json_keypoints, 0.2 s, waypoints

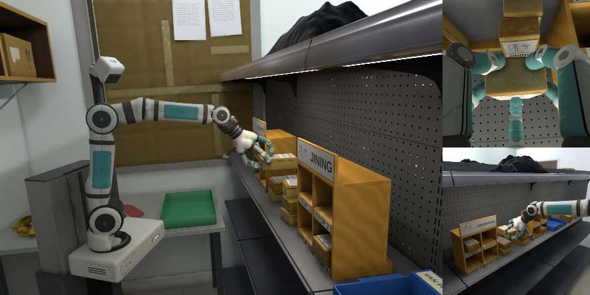R 578 311 178, 58 30 -76, 35 75 57, 62, tips 0 -35 145, 32 -12 144, 28 35 147, -22 29 145, -42 -16 147. Base. Camera 786 -820 479, -31 93 -21, 95 31 -6
{"arm": {"points": [508.7, 274.4, 269.0, 564.0, 280.3, 155.1, 592.4, 341.5, 201.3], "thumb": [0.0, -35.0, 144.8], "index": [31.6, -12.0, 144.1], "middle": [27.7, 35.4, 146.9], "ring": [-22.0, 29.5, 145.0], "little": [-41.6, -15.7, 146.8]}, "base": [0.0, 0.0, 0.000]}

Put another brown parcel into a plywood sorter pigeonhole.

{"arm": {"points": [437.5, 243.5, 293.4, 490.8, 250.7, 180.9, 516.4, 302.1, 216.7], "thumb": [0.0, -31.1, 143.7], "index": [27.5, -7.1, 142.9], "middle": [14.7, 23.4, 141.9], "ring": [-16.3, 21.7, 142.3], "little": [-25.7, -7.2, 141.7]}, "base": [0.9, 0.4, 0.000]}
